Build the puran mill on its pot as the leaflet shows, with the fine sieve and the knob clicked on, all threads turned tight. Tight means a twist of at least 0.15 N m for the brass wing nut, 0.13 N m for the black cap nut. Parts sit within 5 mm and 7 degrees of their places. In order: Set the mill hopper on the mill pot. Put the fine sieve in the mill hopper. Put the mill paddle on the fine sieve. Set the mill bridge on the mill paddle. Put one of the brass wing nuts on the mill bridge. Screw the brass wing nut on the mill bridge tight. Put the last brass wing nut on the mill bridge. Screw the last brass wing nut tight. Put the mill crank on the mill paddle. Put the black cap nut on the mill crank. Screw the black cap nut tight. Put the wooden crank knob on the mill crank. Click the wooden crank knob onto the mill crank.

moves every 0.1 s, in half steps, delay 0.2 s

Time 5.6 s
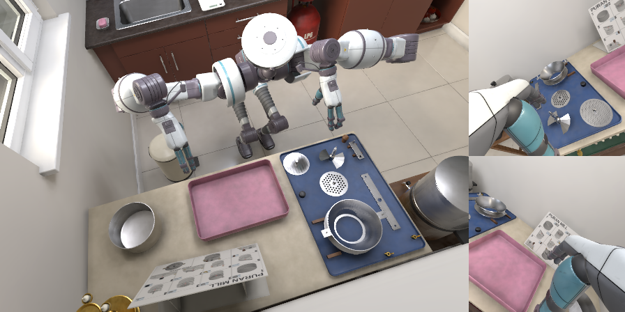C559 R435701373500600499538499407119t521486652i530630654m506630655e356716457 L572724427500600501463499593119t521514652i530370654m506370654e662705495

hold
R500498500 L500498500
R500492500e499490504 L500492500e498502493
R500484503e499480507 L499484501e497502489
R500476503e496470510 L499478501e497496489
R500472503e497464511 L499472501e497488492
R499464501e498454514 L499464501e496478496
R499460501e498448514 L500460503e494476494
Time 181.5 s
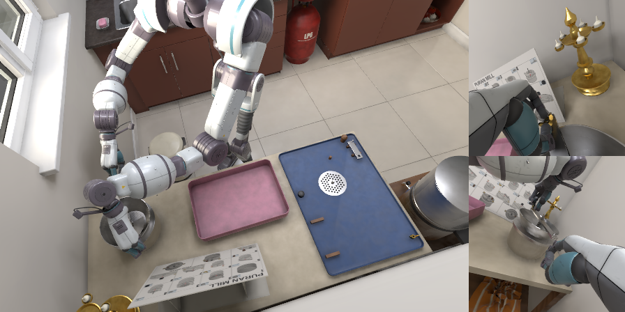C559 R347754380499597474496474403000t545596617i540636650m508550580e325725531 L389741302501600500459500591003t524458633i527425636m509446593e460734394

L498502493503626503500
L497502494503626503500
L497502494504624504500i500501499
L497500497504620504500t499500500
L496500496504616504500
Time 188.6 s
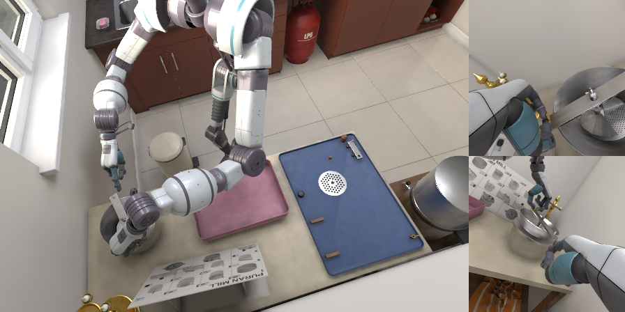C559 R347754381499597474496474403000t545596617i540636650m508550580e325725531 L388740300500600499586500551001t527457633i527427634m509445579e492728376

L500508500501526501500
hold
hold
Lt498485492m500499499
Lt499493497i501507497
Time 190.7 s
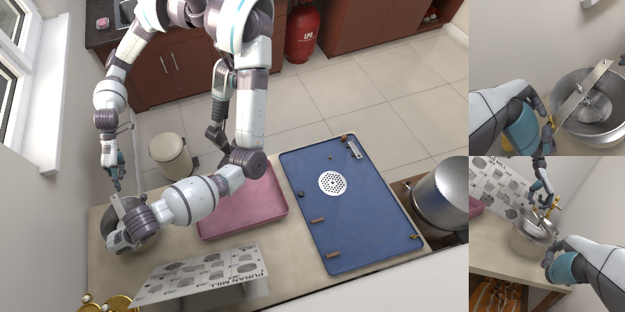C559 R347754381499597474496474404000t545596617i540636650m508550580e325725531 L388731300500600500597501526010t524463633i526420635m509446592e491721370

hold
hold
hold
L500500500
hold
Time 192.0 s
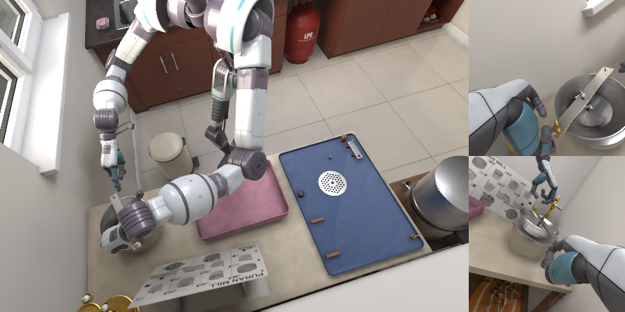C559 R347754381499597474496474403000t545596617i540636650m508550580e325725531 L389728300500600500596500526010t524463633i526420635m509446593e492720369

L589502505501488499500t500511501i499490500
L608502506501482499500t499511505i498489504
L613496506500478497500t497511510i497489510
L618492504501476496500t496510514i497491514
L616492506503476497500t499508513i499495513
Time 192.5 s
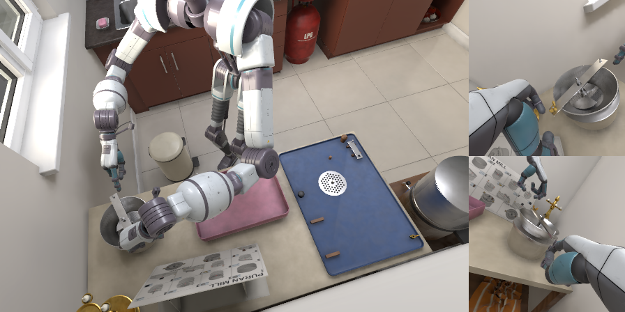C559 R347754381499597474496474403000t545596617i540636650m508550580e325725531 L408728301500600500594500535031t523477637i524406638m509445593e510725373

L616490506503478497500t502505509
L618488507504478496500i500496504e580506526
L618484504504476496500
L616486506504476496500t500502501
L616484506503476497500t499502500
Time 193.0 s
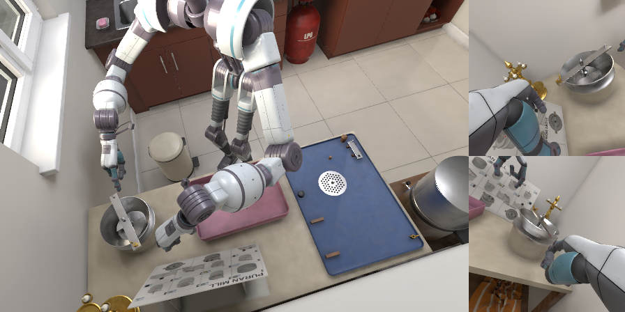C559 R347754381499597474496474404000t545596617i540636650m508550580e325725531 L438725303503600502584497554046t523487653i522396654m509445593e532727380

L618484504503476497500t498502500
L618484504503476497500
L616484506503478497500e566492532
L616484506504478496500e562492534
L616484506504476496500e559492534
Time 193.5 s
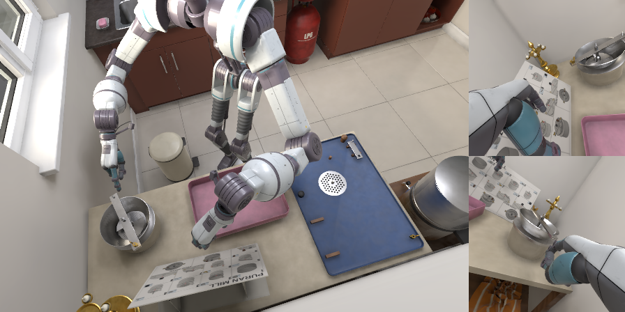C559 R347754381499597474496474404000t545596617i540636650m508550580e325725531 L470720305504600504570495572049t521489653i521394655m509445593e551726389

L616482503503476497500e557490535
L616486506503476497500e552492538
L618484504503476497500e548492537
L618488504504476496500e543494536
L618490504504476496500
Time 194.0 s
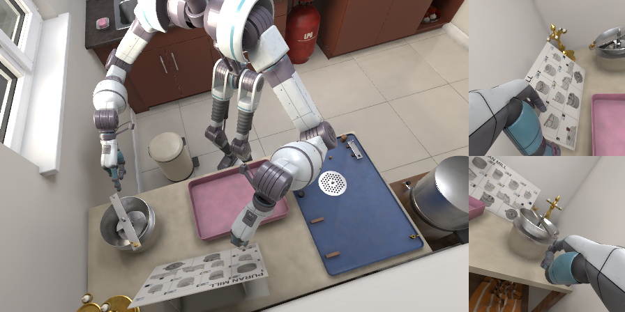C559 R347754381499597474496474404000t545596617i540636650m508550580e325725531 L496716307504600507555492583049t521489653i521394655m509445593e565724399

L618488504503476497500
L619490506503476497500
L619492506506476497500
L619494506506476497500
L619496506504478498500e540484536
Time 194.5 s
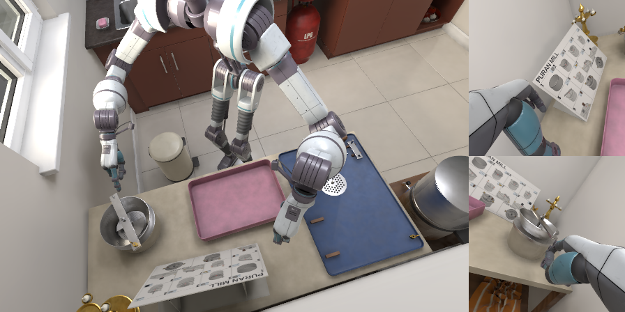C559 R347754381499597474496474404000t545596617i540636650m508550580e325725531 L529713309503599511535489593049t521489653i521394655m509445593e574724409

L619498506503478497500e552474541
L620498504503476497500e543476536
L619500506503476497500
L619504506504476498500
L618506507504476498500
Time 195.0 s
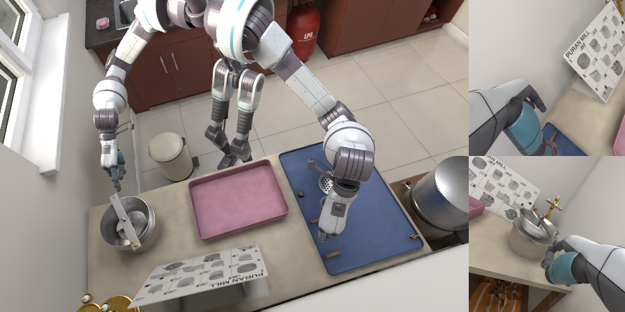C559 R347754381499597474496474404000t545596617i540636650m508550580e325725531 L556712311502599513517486598049t521489653i521394655m509445593e584720418

L619508506504476498500
L619512506503476497500
L619516506503476497500
L618522507503476497500
L616524506504476498500
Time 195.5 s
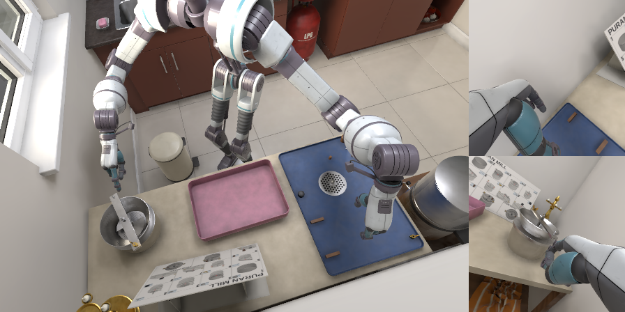C559 R347754381499597474496474404000t545596617i540636650m508550580e325725531 L586713313499599516496484599049t521489653i521394655m509445593e587718423

L616530506504476498500
L615534507504478498500
L612542507501478499500
L610546506501476499500
L605558506503476497500
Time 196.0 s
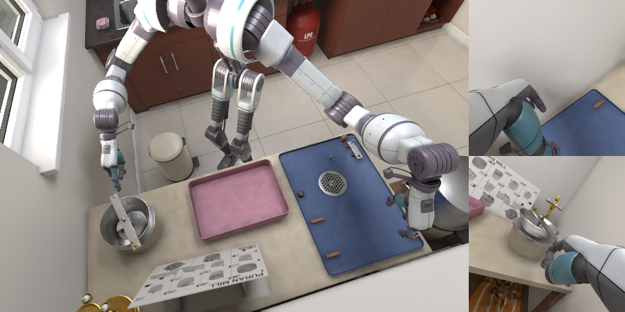C559 R347754381499597474496474403000t545596617i540636650m508550580e325725531 L615719315495598519477480595049t521489653i521394655m509445593e590716425

L599566506504476498500
L589580505503476500500
L576590504501478499500
L554598504501482499500
L534594502501486499500
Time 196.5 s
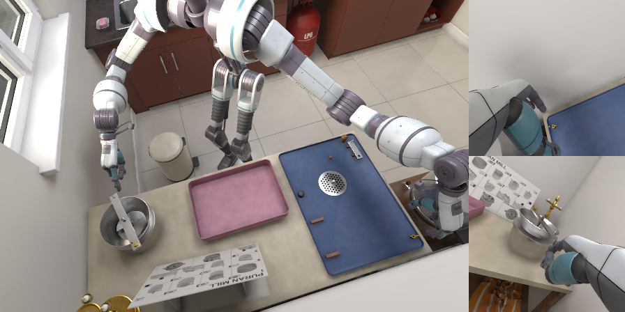C559 R347754381499597474496474403000t545596617i540636650m508550580e325725531 L640735316489597520458478588049t521489653i521394655m509445593e591715425

L516574501
L503550500500498497500
L497526500
hold
L500502500
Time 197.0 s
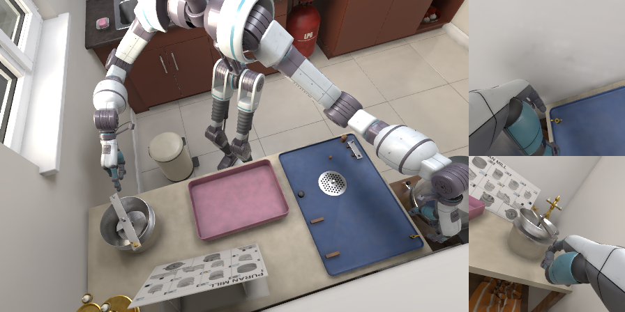C559 R347754381499597474496474403000t545596617i540636650m508550580e325725531 L646753317488597520451477584049t521489653i521394655m509445593e588718426

hold
hold
hold
L499512499
L499528499
L499550499
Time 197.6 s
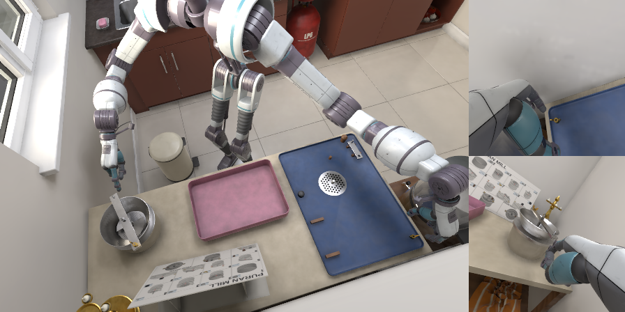C559 R347754381499597474496474403000t545596617i540636650m508550580e325725531 L646753317489597520450477584049t521489653i521394655m509445593e588719426

L499562499
L497560500
L497548500
L500530500
L499520501
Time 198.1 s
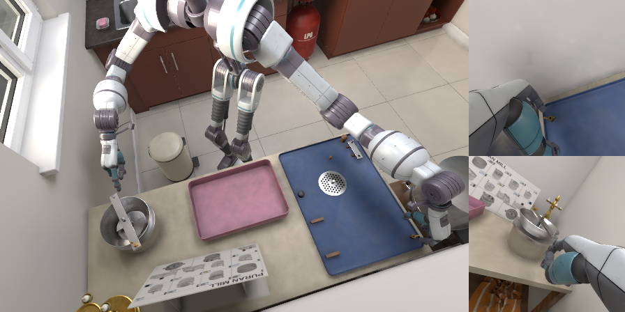C559 R347754381499597474496474403000t545596617i540636650m508550580e325725531 L646766316488597520450477584049t521489653i521394655m509445593e585722426

L497508503
L497504506
L496500507
L495500509
L493500510
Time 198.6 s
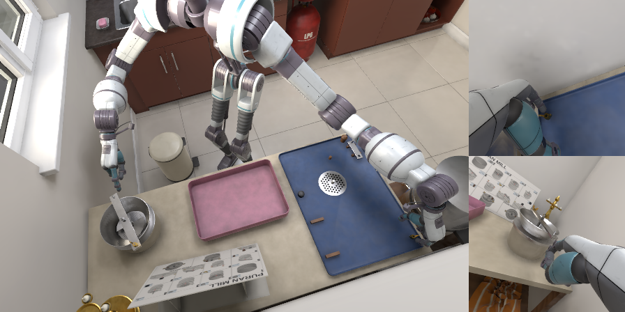C559 R347754381499597474496474403000t545596617i540636650m508550580e325725531 L645769317489597520450477584049t521489653i521394655m509445593e585723427

L496500510
L496500510
L495498509
L493500510
L493500513
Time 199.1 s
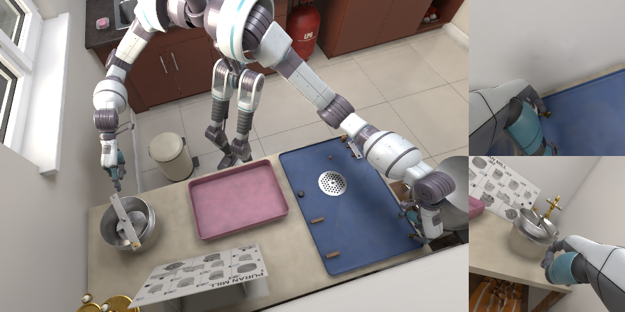C559 R347754381499597474496474403000t545596617i540636650m508550580e325725531 L644769319489597520450477584049t521489653i521394655m509445593e584725430

L492500517
L488500522
L485500524
L484500526
L485500527
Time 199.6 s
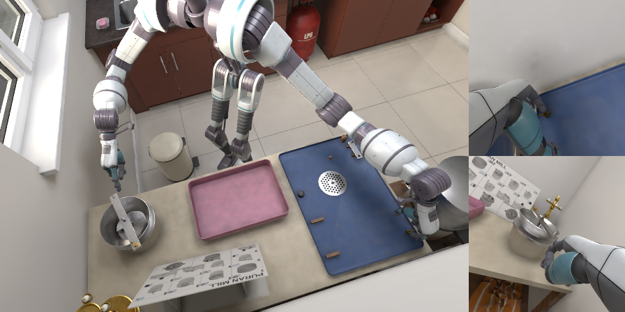C559 R347754381499597474496474403000t545596617i540636650m508550580e325725531 L642769323489597520450477584049t521489653i521394655m509445593e583728435

L486500526
L488502522
L489500517
L493488510
L497480503
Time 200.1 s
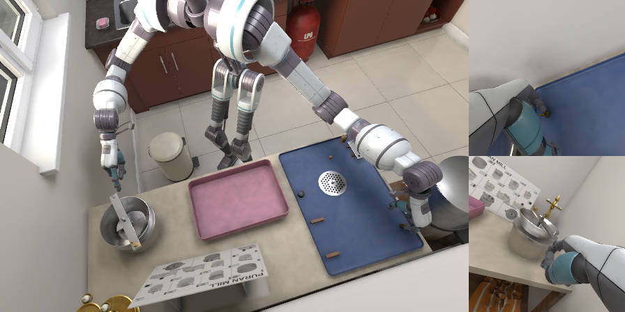C559 R347754381499597474496474403000t545596617i540636650m508550580e325725531 L638769330489597519450478584049t521489653i521394655m509445593e581731441

L500484500
hold
L500498500
hold
hold
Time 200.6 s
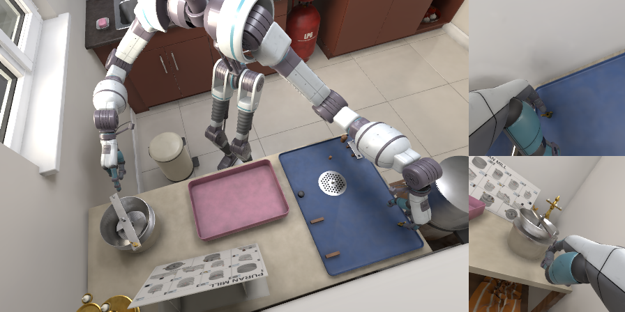C559 R347754381499597474496474403000t545596617i540636650m508550580e325725531 L637766331489597520450477584049t521489653i521394655m509445593e582731442

L500496500t500497497i500504496
L501490499t501493490i501507491
L504484496494502497500t503489483i502509486
L508482491491502495500t503491483i503508485
L512490487486500492500t501493489i502509490
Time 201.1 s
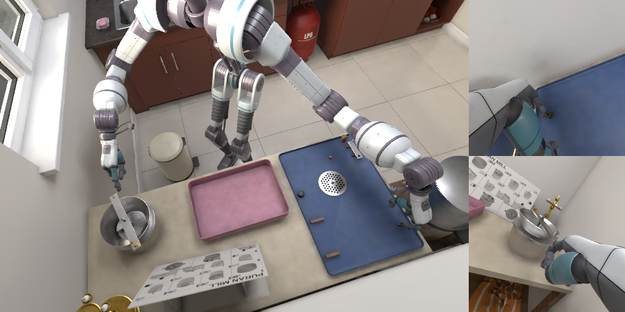C559 R347754381499597474496474403000t545596617i540636650m508550580e325725531 L638764330489598519451479584037t523481644i523403645m509445593e582730442

L515498484484500490500t500492496i502509496
L517506483481500491500t500493499i501509499
L517504483481500491500t500492500
L512504487484500490500t500503500i500502499
L508502491490500493500t501495498i502510497m500500497
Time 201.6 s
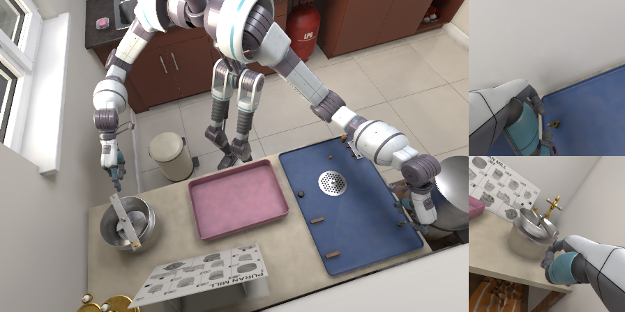C559 R347754381499597474496474403000t545596617i540636650m508550580e325725531 L642764326497600505450494586018t524469633i526417635m509445593e580733444

L504502496t500501500i500501500m499500500
Lt500497500m500500501
L500500500499500499500t500499501
Lt500498500
hold
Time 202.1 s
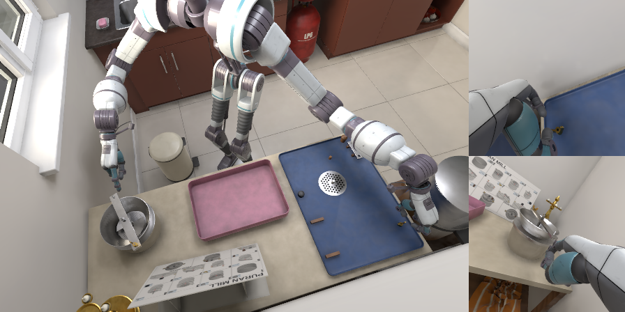C559 R347754381499597474496474403000t545596617i540636650m508550580e325725531 L643764324500600500450500586015t524467633i526419635m509446593e578734445

L500506500500494500500
L499516501500482500500
L496530502500474500500
L496542502500470500500
L496550502500474500500
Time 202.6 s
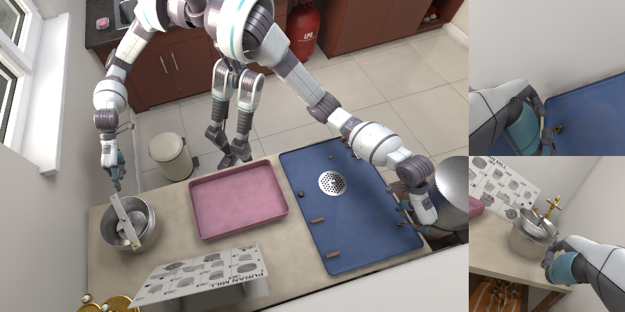C559 R347754381499597474496474403000t545596617i540636650m508550580e326725531 L643767325500600500441500581014t524466633i526418635m509445593e575737444

L499546501
L499536501
L499526501
L500516500
hold
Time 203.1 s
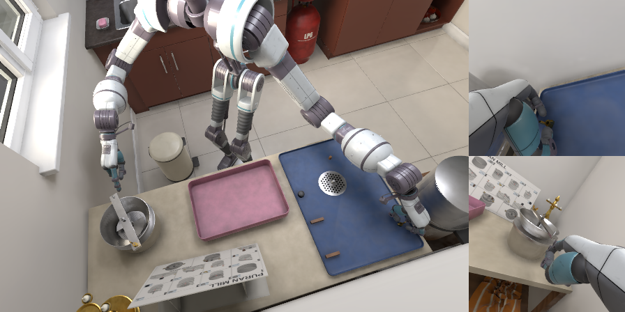C559 R347754381499597474496474403000t545596617i540636650m508550580e325725531 L642777325500600500432500573014t524466633i526418635m509445593e570741443

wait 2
Lt500499500i500501501
Lt500495500i501504501
Li501505500
Li501505500
Li500505500
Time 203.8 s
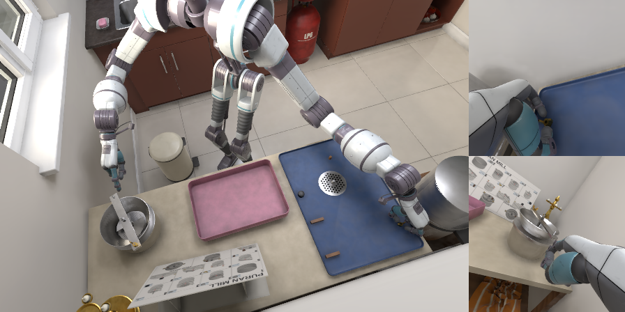C559 R347754381499597474496474403000t545596617i540636650m508550580e326725531 L643778325500600500432500573008t524462633i527422635m509445593e570741443

Lt500499500i500505500
Lt499498500i500505500
Lt500497500i501505500
Lt500496500i501505500
Lt500499499i500501499
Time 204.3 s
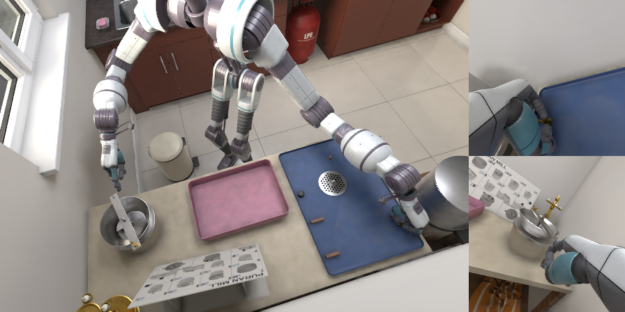C559 R347754381499597474496474403000t545596617i540636650m508550580e325725531 L643778325500600500432500573002t524460634i527429635m509445593e570741443

Lt500497498i500502498m500500497
Lt501495497i501504497m500501496
L500500500
L500494500t501495498i501505498m500500496
L500490500m500500496
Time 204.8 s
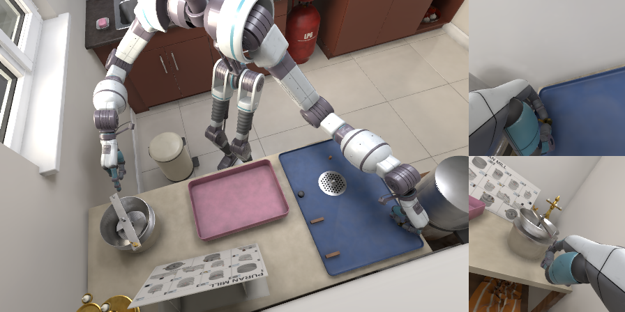C559 R347754381499597474496474403000t545596617i540636650m508550580e325725531 L643778325500600500432500573001t524459633i527429635m509446590e570741443

L500480500m500500496
L500474500m500500496
L500464500
L500458500m500500496
L500458500
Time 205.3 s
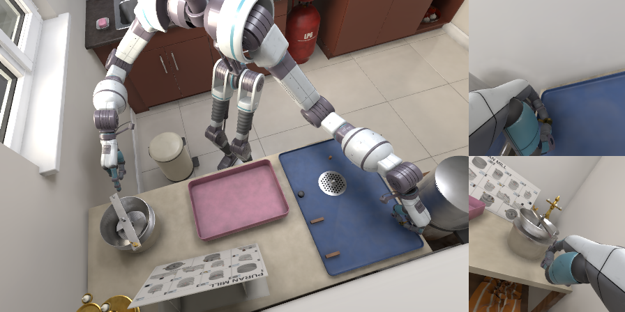C559 R347754381499597474496474403000t545596617i540636650m508550580e325725531 L642771325500600500432500574001t524459633i527429635m509446583e571740443

L503464500m500499497
L500478500
L500490500
L500500500m500499499
hold
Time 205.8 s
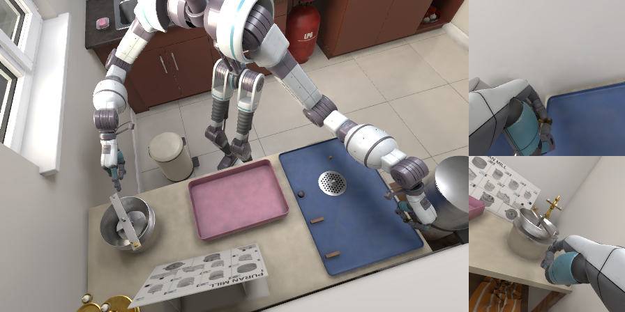C559 R347754381499597474496474403000t545596617i540636650m508550580e325725531 L643765325500600500432500574002t524459633i527429635m509444579e573738443

hold
L499484499
L496466499
L484436496
L469418495500504500500
L446408490500506500500
L426414488500508500500
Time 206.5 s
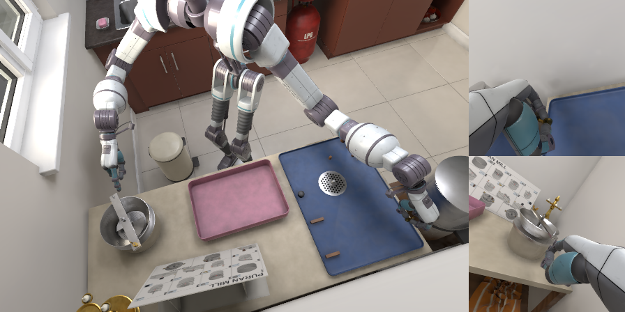C559 R347754381499597474496474403000t545596617i540636650m508550580e325725531 L641757324500600500432500574002t524459633i527429635m509444579e575737442

L409424485500508500500
L401436485500508500500
L396446487501508501500
L392452486501508501500
L389458486501508501500
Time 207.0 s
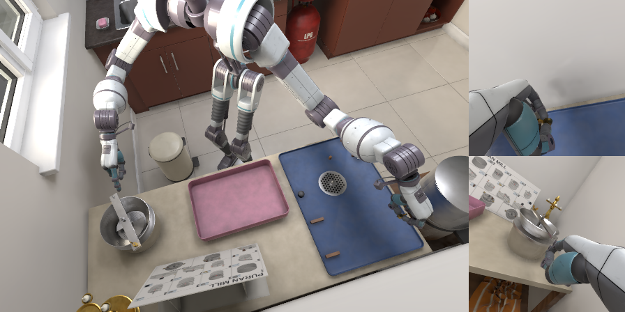C559 R347754381499597474496474403000t545596617i540636650m508550580e325725531 L620737321501600499437502578002t524459633i527429635m509444579e574737439

L385464487501508501500
L385468490501510501500
L384470491499510501500
L384474491499508501500e485506478
L382478493501508501500
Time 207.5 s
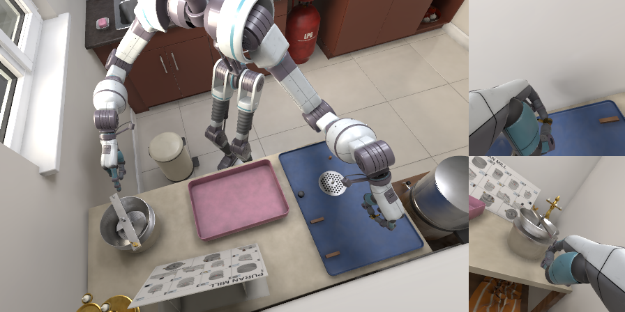C559 R347754381499597474496474403000t545596617i540636650m508550580e326725531 L592728318501600499443501582002t524459633i527429635m509444579e570739434

L381480494501508501500
L381480494500508503500
L380482496499508501500
L381482497500510500500
L383484499500510500500
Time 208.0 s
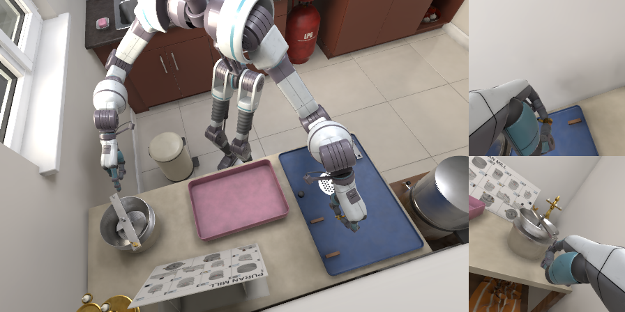C559 R347754381499597474496474403000t545596617i540636650m508550580e325725531 L562723317501600499449502586002t524459633i527429635m509444579e565740427

L383486499501508501500
L381488500500508503500e469500460
L381488503500508503500
L381490506501510501500
L381492506500510500500
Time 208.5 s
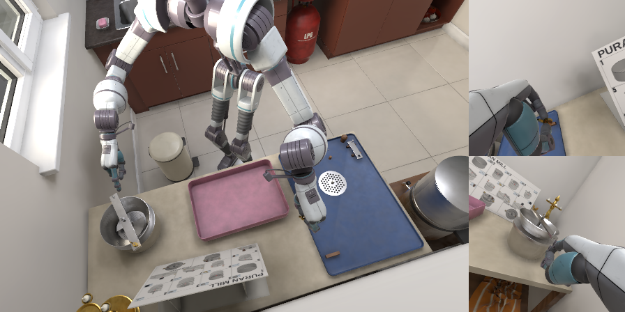C559 R347754380498597474496474403000t545596617i540636650m508550580e325725531 L533719316502600498455502590002t524459633i527429635m509444579e557740417

L387492506500508500500
L393492505499508501500e479486455
L393490505500508503500e537444441
L393492508500508503500e570410426
L393494511500508503500e562396415
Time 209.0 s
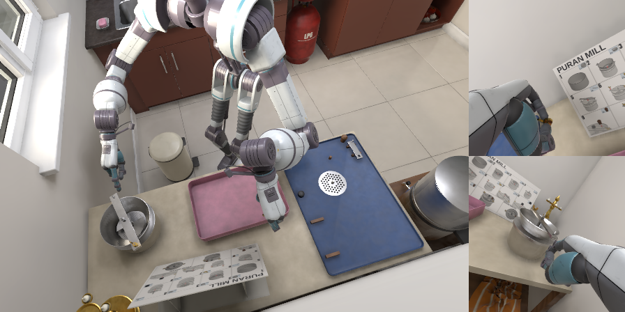C559 R347754381499597474496474403000t545596617i540636650m508550580e325725531 L504717317502600498462503592002t524459633i527429635m509444579e553736405

L387498511500508503500e533404410
L381496511500508503500e505408408
L380494513500510503500e484416410
L383494515500510503500e468422414
L387498517503508503500e456432419
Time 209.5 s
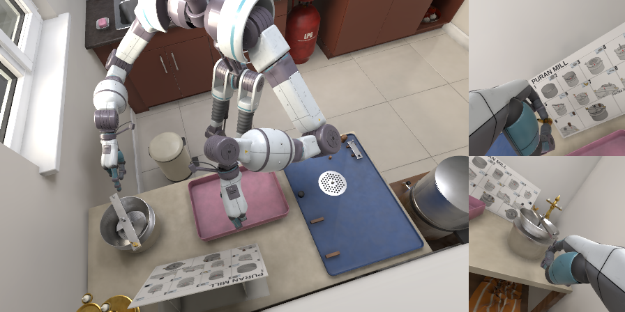C559 R347754380498597474496474403000t545596617i540636650m508550580e325725531 L472716320503600497469504595002t524459633i527429635m509444579e560712382

L387496517502508504500e442438425
L384496517500508503500e433444431
L383498518500510503500e423450435
L382498520500510503500e415456441
L382502523501510501500e408464448
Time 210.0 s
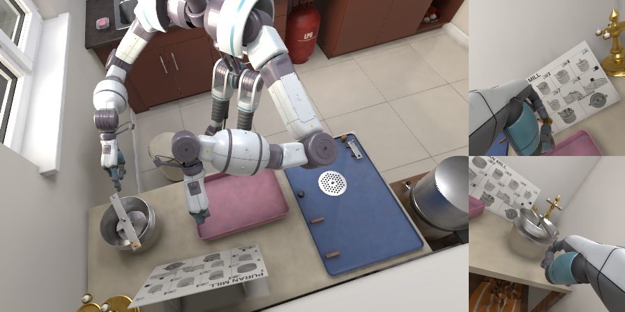C559 R347754381498597474496474403000t545596617i540636650m508550580e326725531 L446715324503600496475504597002t524459633i527429635m509444579e544697363

L382500523501508501500e403468457
L383502524501508501500e400476466
L383502524500508503500e398486474
L383504527500510503500e396494481
L385506528499510501500e395500491
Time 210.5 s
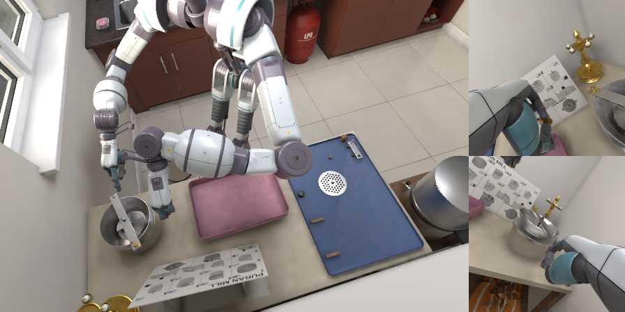C559 R347754380498597474496474403000t545596617i540636650m508550580e325725531 L417716329502600497482504598002t524459633i527429635m509444579e519690352

L386508530499508501500e394504498
L386510530499508501500e394506504
L386514532499508501500e397508510
L388518534499508501500e398508514
L390520534499508501500e401508519
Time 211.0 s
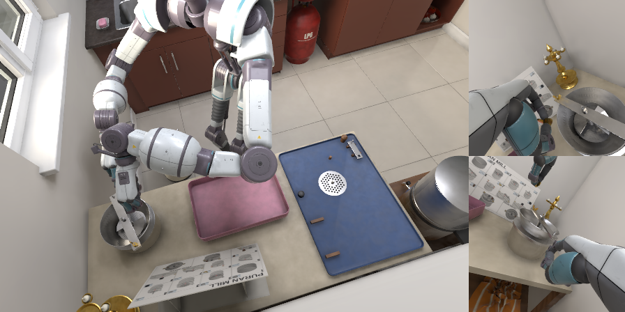C559 R347754381499597474496474403000t545596617i540636650m508550580e325725531 L387718336502600496489504599002t524459633i527429635m509444579e491691351

L392530535499510501500e406510523
L402540533499508501500e419514527
L420554529499506501500e436520527
L448556520e461522524
L475548509
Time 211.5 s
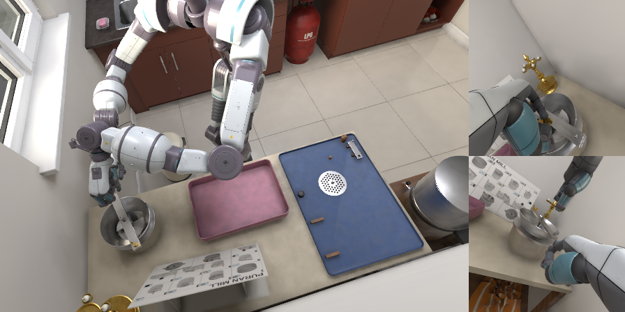C559 R347754381499597474496474403000t545596617i540636650m508550580e325725531 L359727345502600496496504600002t524459633i527429635m509444579e469693357

L494530500
hold
L503504500
hold
hold
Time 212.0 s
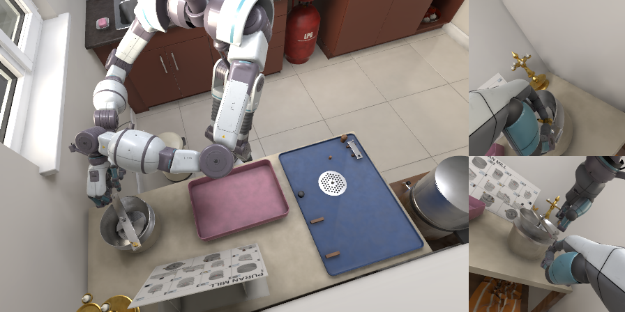C559 R347754381499597474496474403000t545596617i540636650m508550580e325725531 L356734346501600496497505600002t524459633i527429635m509444579e467696359

L501504501
L506508503499502501500
L509512505497502503500t501495499i501506497
L507512507
hold
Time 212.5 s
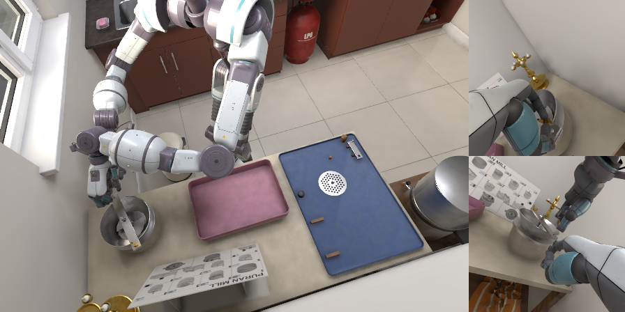C559 R347754381499597474496474403000t545596617i540636650m508550580e325725531 L356735346501600495497505600002t524459633i527429635m509444579e468698359

hold
hold
hold
hold
L501504499501500499500
